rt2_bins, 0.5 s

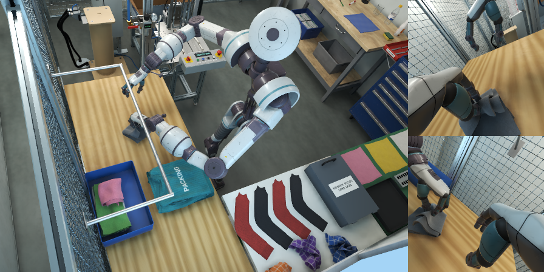R 613 -373 162, 23 7 -97, 93 28 24, 71, tips 21 13 154, 30 103 154, 5 104 155. L 647 -170 78, 10 -15 -98, -55 82 -18, 3, tips 19 -43 153, 31 -67 155, 6 -67 155. Base. Camera 949 876 1669, -36 -44 -82, -90 39 19

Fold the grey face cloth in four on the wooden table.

0 128 128 128 128 128 128 103 128 128 128 128 128 128 128 128 128 128 129 128 128 128 128 255 127 136 131 128 120 131 128 122 130 128 128 128
